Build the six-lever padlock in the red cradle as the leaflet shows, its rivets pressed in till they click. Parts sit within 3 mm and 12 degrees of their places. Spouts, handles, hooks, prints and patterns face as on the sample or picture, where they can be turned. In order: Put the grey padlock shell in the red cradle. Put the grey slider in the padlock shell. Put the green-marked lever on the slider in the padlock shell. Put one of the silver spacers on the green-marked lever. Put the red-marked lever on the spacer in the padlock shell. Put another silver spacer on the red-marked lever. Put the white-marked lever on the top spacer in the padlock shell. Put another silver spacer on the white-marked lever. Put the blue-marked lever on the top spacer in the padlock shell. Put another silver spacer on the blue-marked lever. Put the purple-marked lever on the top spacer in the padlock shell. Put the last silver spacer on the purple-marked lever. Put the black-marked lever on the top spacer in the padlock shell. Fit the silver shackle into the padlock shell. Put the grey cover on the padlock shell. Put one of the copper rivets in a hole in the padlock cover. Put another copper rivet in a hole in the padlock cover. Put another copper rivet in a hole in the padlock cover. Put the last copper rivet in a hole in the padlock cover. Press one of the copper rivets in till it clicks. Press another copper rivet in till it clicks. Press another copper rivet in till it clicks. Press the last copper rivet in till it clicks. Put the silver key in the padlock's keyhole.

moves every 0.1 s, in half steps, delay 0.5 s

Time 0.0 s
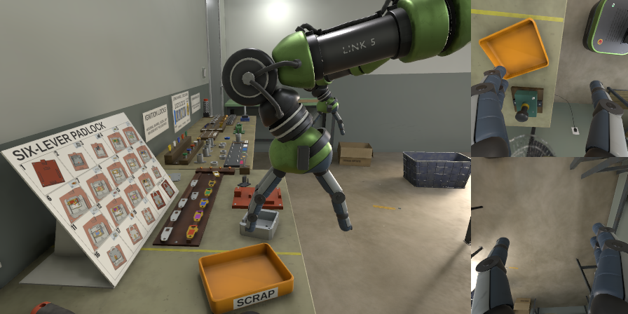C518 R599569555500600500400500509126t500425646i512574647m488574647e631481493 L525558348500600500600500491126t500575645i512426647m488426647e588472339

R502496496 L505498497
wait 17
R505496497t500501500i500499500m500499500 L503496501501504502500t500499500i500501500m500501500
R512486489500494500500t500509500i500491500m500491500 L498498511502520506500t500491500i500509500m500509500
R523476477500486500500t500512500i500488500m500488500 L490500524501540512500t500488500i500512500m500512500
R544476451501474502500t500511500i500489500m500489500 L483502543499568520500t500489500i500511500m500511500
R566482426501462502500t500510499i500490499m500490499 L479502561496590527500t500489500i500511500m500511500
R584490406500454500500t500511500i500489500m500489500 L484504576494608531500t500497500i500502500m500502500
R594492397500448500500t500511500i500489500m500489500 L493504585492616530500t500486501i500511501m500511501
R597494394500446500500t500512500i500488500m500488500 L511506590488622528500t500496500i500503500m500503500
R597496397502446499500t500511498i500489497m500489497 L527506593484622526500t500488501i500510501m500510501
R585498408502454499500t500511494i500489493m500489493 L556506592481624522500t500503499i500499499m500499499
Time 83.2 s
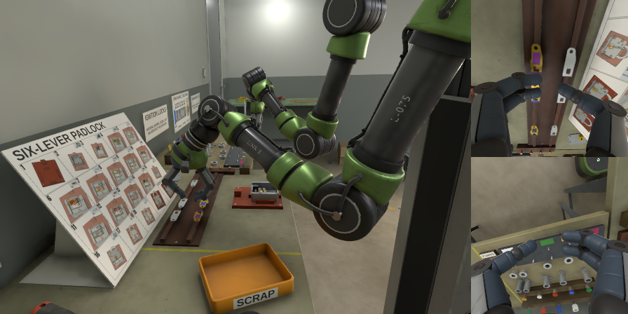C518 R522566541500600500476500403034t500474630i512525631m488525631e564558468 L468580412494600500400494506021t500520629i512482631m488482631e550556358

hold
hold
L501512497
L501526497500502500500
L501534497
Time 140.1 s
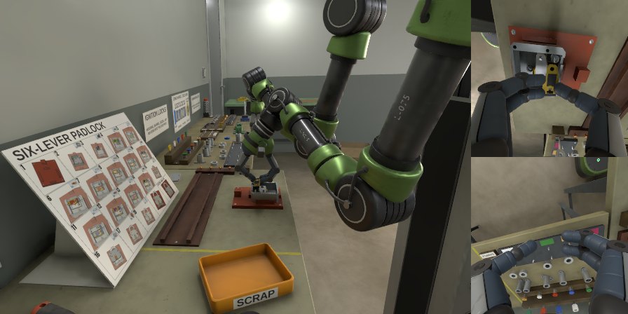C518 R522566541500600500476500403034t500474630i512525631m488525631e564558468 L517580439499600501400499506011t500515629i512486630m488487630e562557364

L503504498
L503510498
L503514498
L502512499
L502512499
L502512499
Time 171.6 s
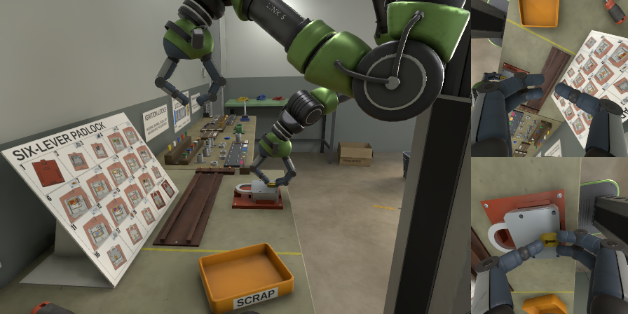C518 R526581437494600498599506489017t500483629i512518631m488516631e621495468 L480516387500600500403500474015t500517629i512485631m488485631e558505349

Rt500495500i500505500m500506500
Rt500495501m500506500
Rt500496501m500504500
hold
hold
Ri500500499
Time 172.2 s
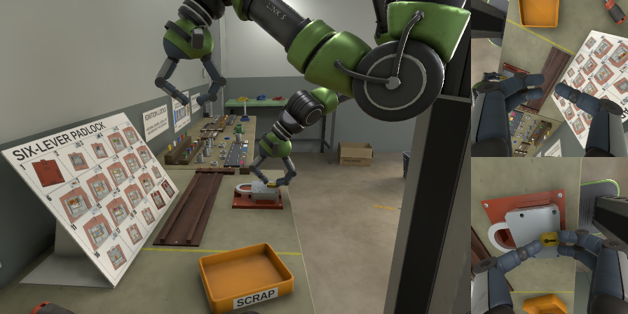C518 R526581437494600498599506489022t500481628i512521631m488519631e621495468 L480516387500600500403500474015t500517629i512485631m488485631e558505349

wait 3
R502486499t500505500i500492500m500491499
R497478502500502500500i500489500m500490499
R476476521499508498500t500505500i500493500m500495500
R450484547499518498500t500505500i500495500m500495500
R423492572496528498500t500505500
R404498590496534498500t500501500i500499500m500499500
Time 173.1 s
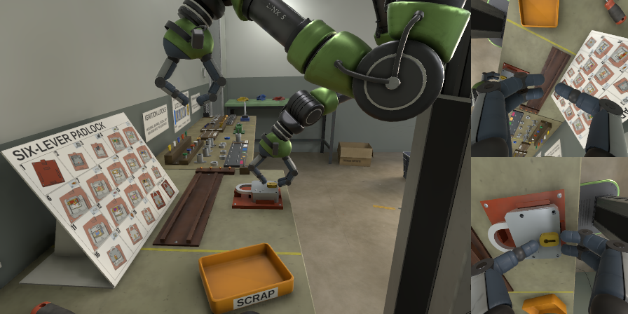C518 R526581437494600498599506489030t500476629i512524630m488523631e621495468 L480516387500600500403500474015t500517629i512485631m488485631e558505349

R395498601496536498500t500503498i500496499m500497499
R390498605496538498500t500502499i500499499m500499499
R391498606496538498500t500505497i500496498m500496498
R391498606497540499500t500508496i500495497m500494497
R392498608496540501500t500500501i500500501m500500501
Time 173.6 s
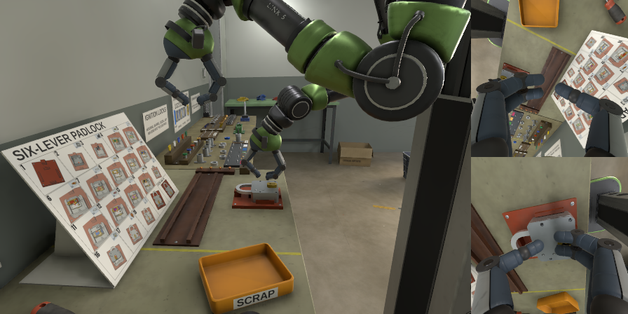C518 R518578444495600497598505479013t500484629i512514630m488514630e620497460 L481516387500600500403500474015t500517629i512485631m488485631e558505349

R392498608496540501500t500497503i500502502m500502502
R391496606496538501500
R392496604494538499500i500502501
R392498604496538501500
R397502600496538501500
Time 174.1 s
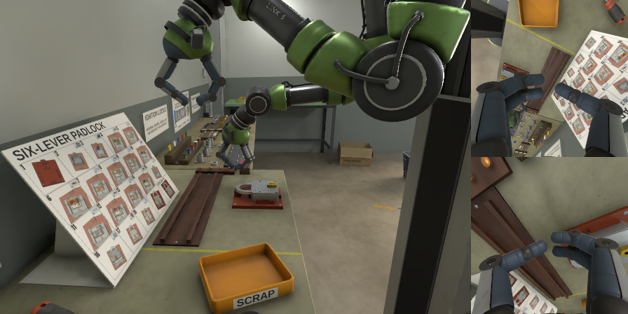C518 R496578464495600495589502455002t500490626i512510628m488510628e601504447 L480516387500600500403500474015t500517629i512485631m488485631e558505349

R416516582497532499500
R441526560497524499500
R468524532500516500500
R487514513501508502500
hold
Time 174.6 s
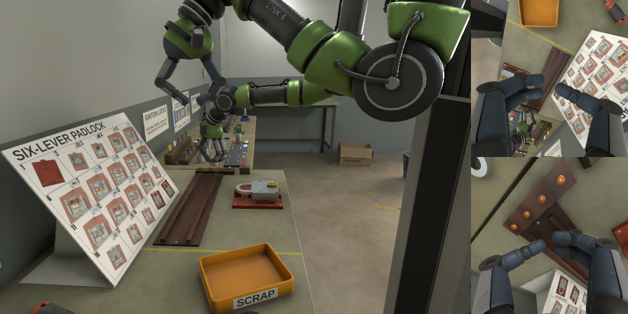C518 R475578485494599492575499434009t500486629i512512631m488512631e575506451 L480516387500600500403500474015t500517629i512485631m488485631e558505349

hold
hold
R502498499
R502500499
R503512498
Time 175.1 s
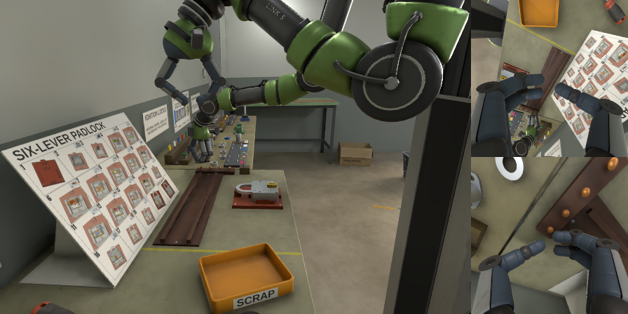C518 R465582494493599491565498424010t500486629i512513631m488512631e559504457 L480516387500600500403500474015t500517629i512485631m488485631e558505349

R505524497
R505530497
R505528497
R503524498
R502520499
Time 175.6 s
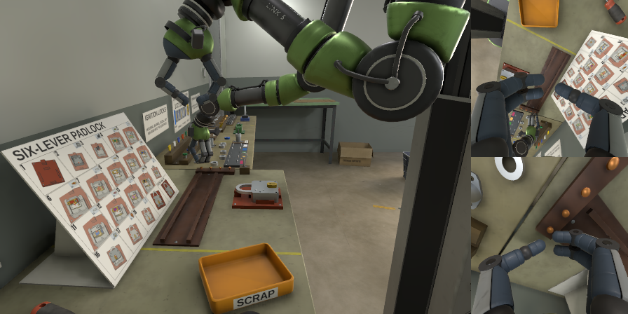C518 R465582494492599491565498424010t500486629i512513631m488512631e559504457 L480516387500600500403500474015t500517629i512485631m488485631e558505349

R502514499
hold
hold
hold
Rt500504500i500496500m500496500
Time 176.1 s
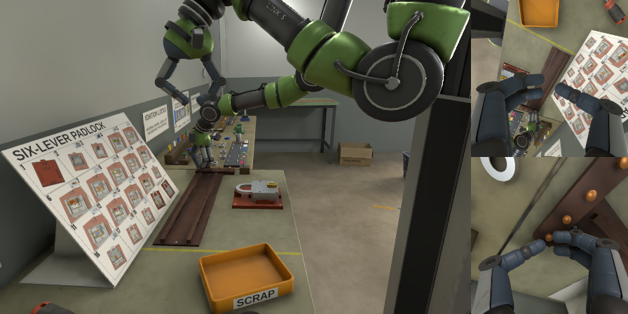C518 R465588494492599491565498424010t500486629i512513631m488512631e558504457 L480516387500600500403500474015t500517629i512485631m488485631e558505349

Ri500495500m500495500
Rt500504500i500495500m500495500
Rt500499501i500501500m500495500
Rt500501500i500499499m500500499
Rt500501499i500498499m500500499
R502500499t500502499
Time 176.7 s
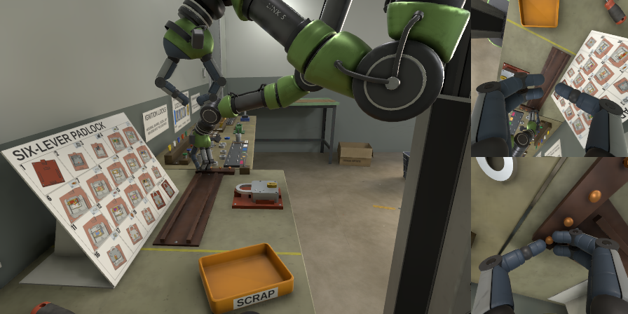C518 R465589494492599492565499424007t500488629i512511631m488511631e558504458 L480516387500600500403500474015t500517629i512485631m488485631e558505349

hold
hold
R502498499
R502496499
R502490499
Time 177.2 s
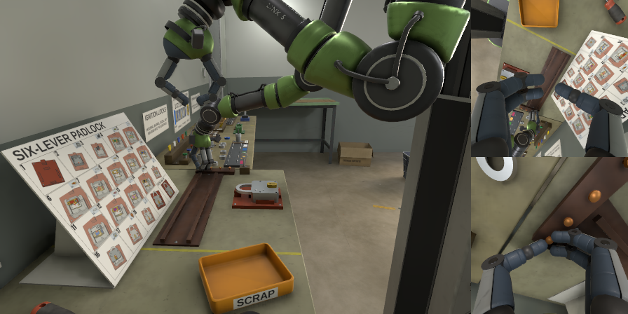C518 R465589494492599492565499424003t500489629i512511631m488507630e558504458 L480516387500600500403500474015t500517629i512485631m488485631e558505349

R502482499
R502472499
R502468499
R502474499
hold
hold
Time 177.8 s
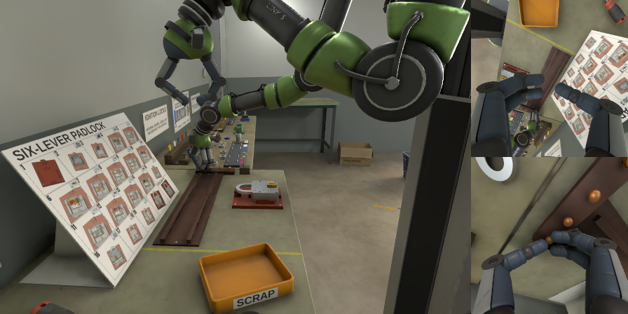C518 R465589494493599491565498424003t500489629i512511631m488507630e558504457 L480516387500600500403500474015t500517629i512485631m488485631e558505349

hold
hold
R503476493500496500500
R510458483500490500500
R535456452500480500500
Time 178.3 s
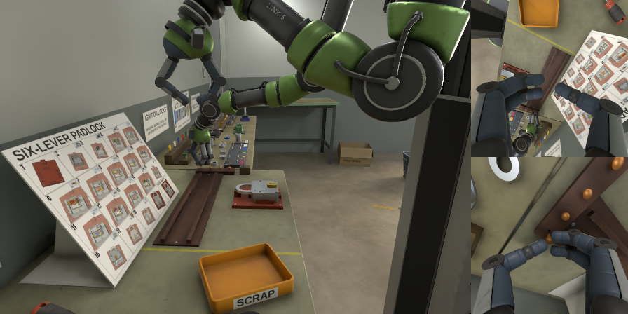C518 R465584494492599492565499424003t500489629i512511631m488507630e559504457 L480516387500600500403500474015t500517629i512485631m488485631e558505349

R563468423500470500500
R590482397500464500500
R604490390500464500500
R612494391500466500500
R618498397499470498500
R622500402497472499500
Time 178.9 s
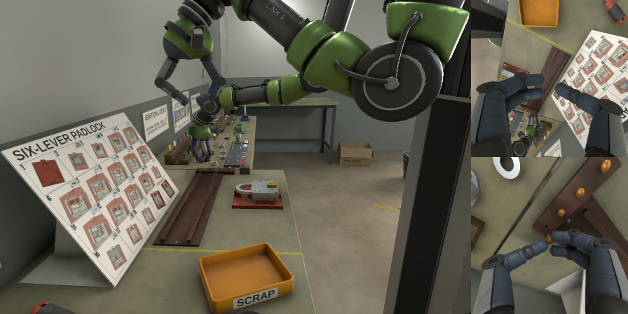C518 R466580492493599491568498427003t500489629i512511631m488507630e562505456 L480516387500600500403500474015t500517629i512485631m488485631e558505349

R625500407497474499500
R629498412498476501500
R631498415500478500500
R636498419500480500500
R633500425499480498500
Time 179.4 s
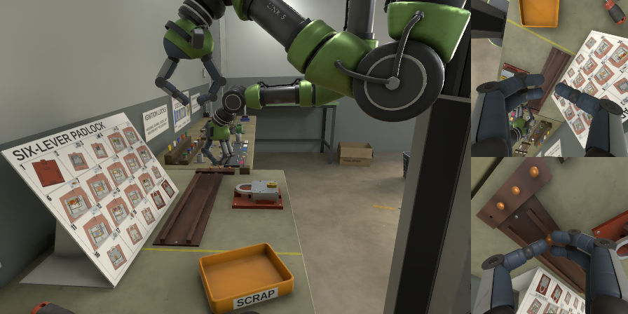C518 R485577472495599490583499444003t500489629i512511631m488507630e586506448 L481516387500600500403500474015t500517629i512485631m488485631e558505349

R619500437497482499500
R596498453497486499500
R564498470
hold
R513500494500498500500
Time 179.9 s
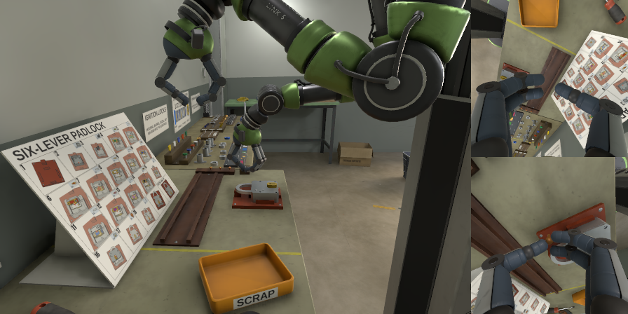C518 R510577454497599490591499458003t500489629i512511631m488507630e612501448 L480516387500600500403500474015t500517629i512485631m488485631e558505349

hold
hold
hold
hold
hold
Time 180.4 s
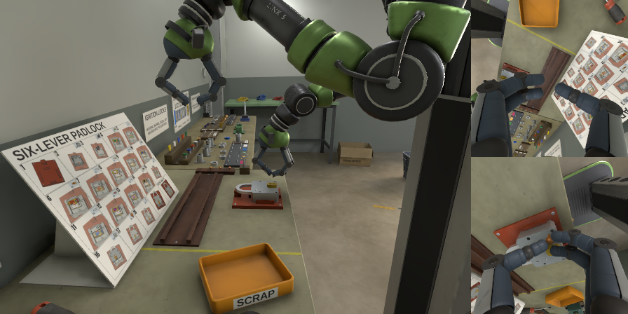C518 R528577446498599489594498466003t500489629i512511631m488507630e626493456 L481516387500600500403500474015t500517629i512485631m488485631e558505349

R503504498
R504510499
R504512499t500501500i500497498
R503512501
R502508499
R502508499
R502508499
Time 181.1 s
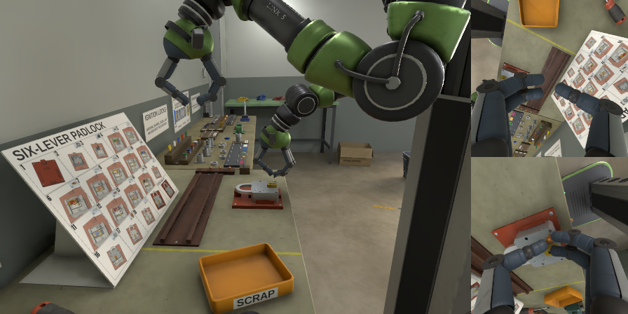C518 R528578445498599489594498466003t500489629i512511631m488507630e627493456 L480516387500600500403500474015t500517629i512485631m488485631e558505349

R502508499
R502506499
hold
hold
hold
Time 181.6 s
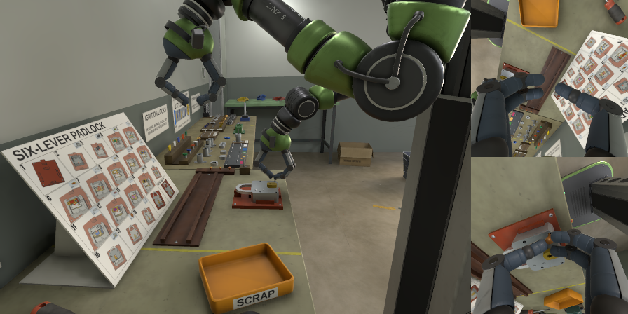C518 R528580445498599489594498466003t500489630i512510631m488507630e626494456 L480516387500600500403500474015t500517629i512485631m488485631e558505349

hold
hold
Ri500498499
Rt500501500i500499500
Rt500499500i500501500m500501500
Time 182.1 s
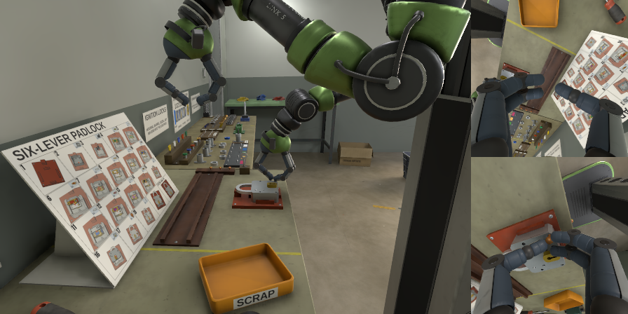C518 R528581445498599489594498466003t500489630i512510631m488507630e626494456 L480516387500600500403500474015t500517629i512485631m488485631e558505349

Rt500497500i500503500m500503500
hold
hold
Rm500503500
Rm500503501
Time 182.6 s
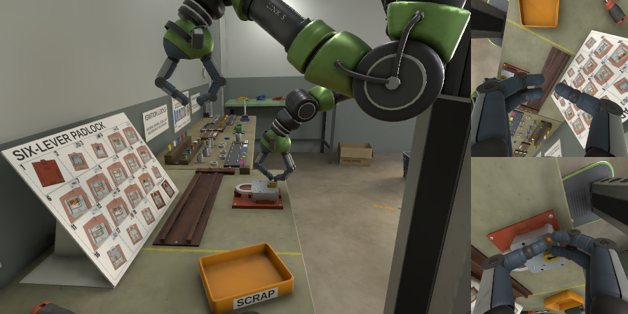C518 R528581445498599489594498466003t500489630i512510631m488507630e626494456 L480516387500600500403500474015t500517629i512485631m488485631e558505349

hold
hold
hold
hold
R502486499
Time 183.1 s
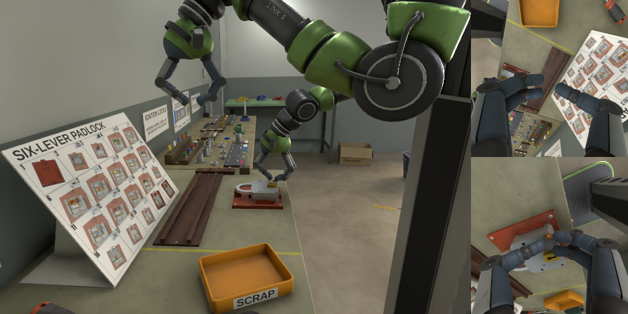C518 R528581445498599489594498466009t500486630i512513631m488511630e626494456 L480516387500600500403500474015t500517629i512485631m488485631e558505349

R498478501
R474476511500504500500
R445484523500508500500
R412492538500512500500
R393498549500514500500
R384498560500516500500
R384500568500516500500
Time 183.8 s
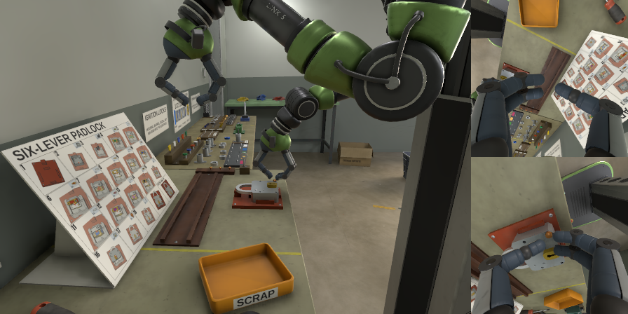C518 R528579445498599489594498466010t500486630i512513631m488513631e626494456 L480516387500600500403500474015t500517629i512485631m488485631e558505349

R387498575500518500500
R392498584501518502500
R398498592501520502500
R408498599503522501500
R422498609502528499500
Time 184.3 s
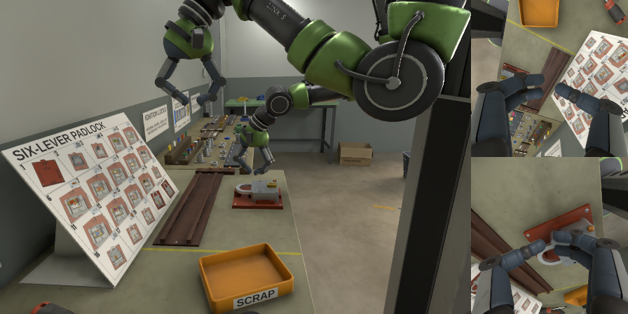C518 R511578454497599488591498459010t500486630i512513631m488513631e614500448 L480516387500600500403500474015t500517629i512485631m488485631e558505349

R444498616502532499500
R484500615501540502500
R524504605501544502500
R548514574501538502500
R552524540503528501500
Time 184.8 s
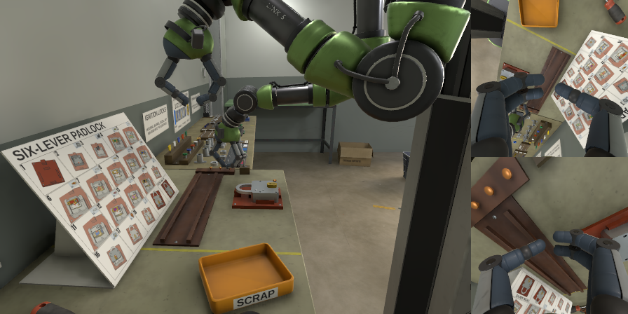C518 R490578471496599489585498447010t500486630i512513631m488513631e592506447 L480516387500600500403500474015t500517629i512485631m488485631e558505349

R536522514502516499500
hold
R507506500
hold
hold
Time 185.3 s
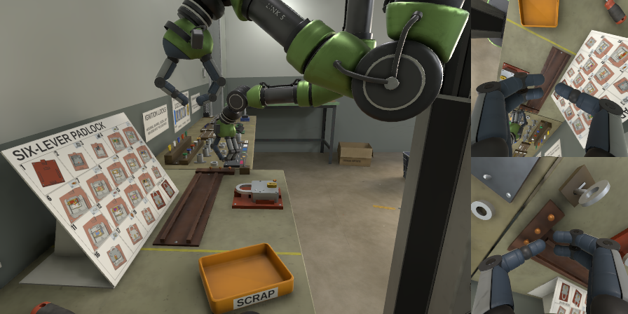C518 R489579491493599490569497427010t500486630i512513631m488513631e582506448 L480516387500600500403500474015t500517629i512485631m488485631e558505349

hold
R502510499501500502500
R501524497
R499530498
R499530498
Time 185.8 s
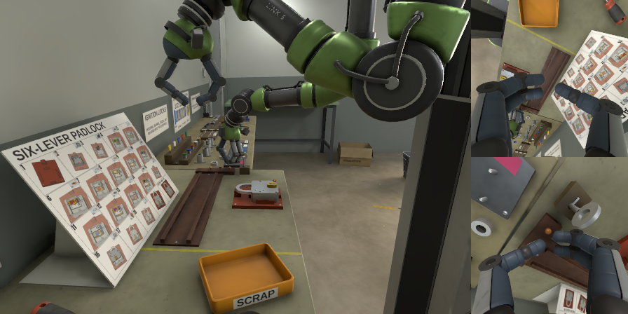C518 R492582492493599491565498424010t500486630i512513631m488513631e584506448 L480516387500600500403501474015t500517629i512485631m488485631e558505349

R500524500
R502520499
R502514499
hold
hold
hold
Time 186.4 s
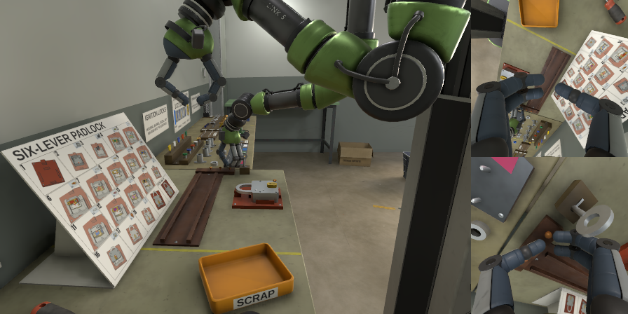C518 R492586492493599491565498424010t500486630i512513631m488513631e583506448 L480516387500600500403500474015t500517629i512485631m488485631e558505349

hold
Rt500505500i500495500m500495500
hold
Ri500495500m500495500
Rt500499501i500500499m500495500
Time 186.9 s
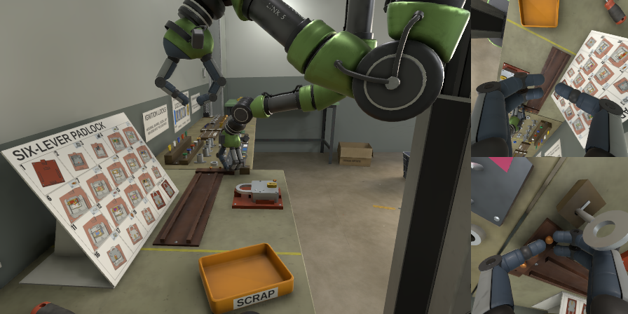C518 R492589492492599492565499424010t500486629i512513631m488513631e582506448 L481516387500600500403500474015t500517629i512485631m488485631e558505349

Rt500501499i500498499m500499499
hold
Rt500502499i500497499
hold
R502498499
hold
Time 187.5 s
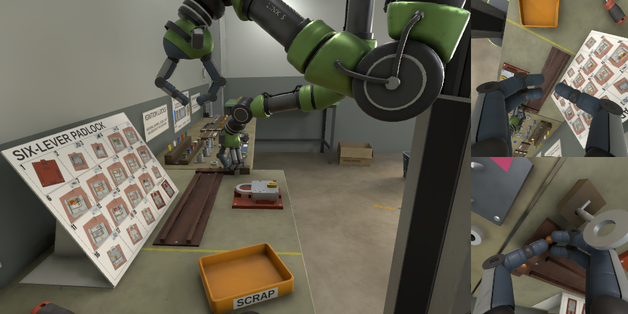C518 R492589492492599492565499424003t500489630i512511631m488507631e582506448 L480516387500600500403500474015t500517629i512485631m488485631e558505349

R502492499
R502486499
R502478499
R502470499
R502472499
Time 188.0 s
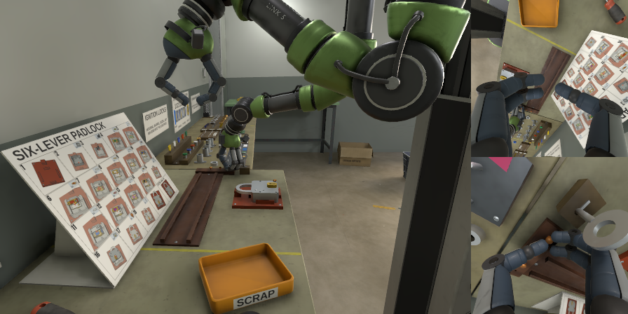C518 R492589492492599491565498424002t500489629i512511631m488507630e582506448 L480516387500600500403500474015t500517629i512485631m488485631e558505349

R502478499
hold
hold
hold
hold
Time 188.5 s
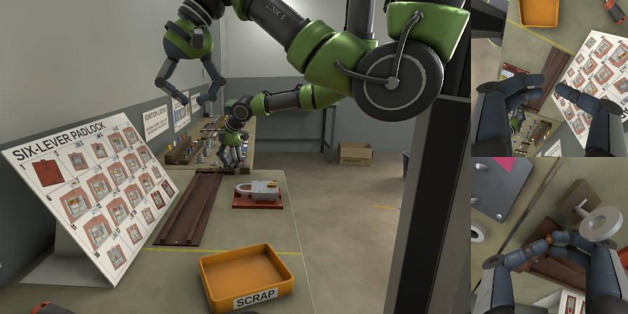C518 R492586492492599491565498424002t500489629i512511631m488507630e583506448 L480516387500600500403500474015t500517629i512485631m488485631e558505349

R500478493500496500500
R498462482500488500500
R500458444500474500500
R504468403500460500500
R515482371500452500500
R525490357500450500500
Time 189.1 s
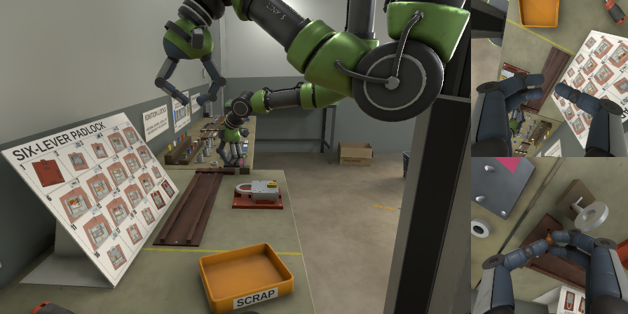C518 R492584492492599491565498424002t500489629i512511631m488507630e584506448 L480516387500600500403500474015t500517629i512485631m488485631e558505349

R541496355498452501500
R552498357498456501500
R566500363498458501500
R576500367498462501500
R585500373497462499500
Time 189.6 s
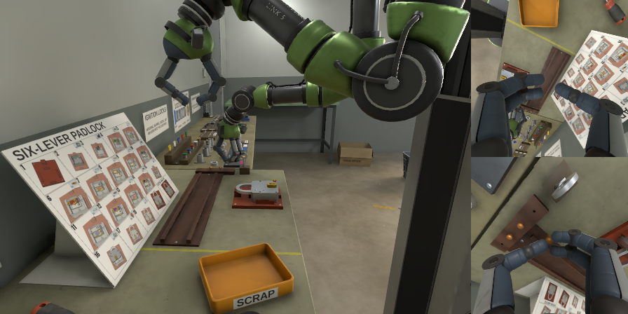C518 R492578477495599491579498439002t500489629i512511631m488507630e592506446 L480516387500600500403500474015t500517629i512485631m488485631e558505349

R594500379497464499500
R603500385497464499500
R607500395497466499500
R598500413498470501500
R583500433498476501500
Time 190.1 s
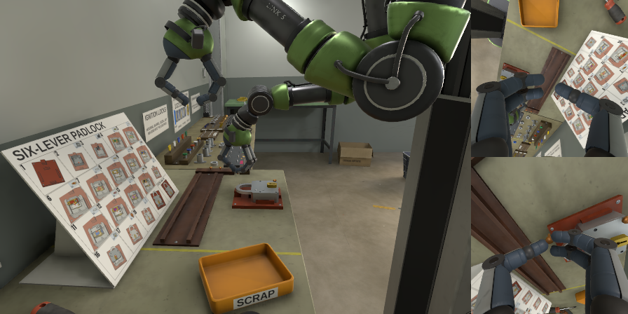C518 R502578453497599490592499462002t500489629i512511631m488507630e604503449 L480516387500600500403500474015t500517629i512485631m488485631e558505349

R554498458497484499500
R531500478
R513500491499496498500
hold
hold
